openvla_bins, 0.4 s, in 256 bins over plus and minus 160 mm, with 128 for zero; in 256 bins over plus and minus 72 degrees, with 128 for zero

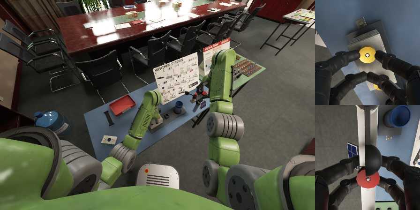R 299 -67 685, 0 56 83, -55 -69 47, 16, tips 19 -15 145, 18 17 145, -18 17 145, -18 -16 145. L -27 107 753, 0 56 83, -16 -82 56, 19, tips 19 17 147, 18 -18 146, -18 -6 142, -18 5 142. Base. Camera 802, 0 -56 -83

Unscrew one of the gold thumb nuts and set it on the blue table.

128 128 128 128 128 128 4 128 128 128 128 128 128 128 128 128 128 128 128 120 120 134 128 77 54 9 128 128 128 128 128 128 128 128 128 128 128 128 128 128 128
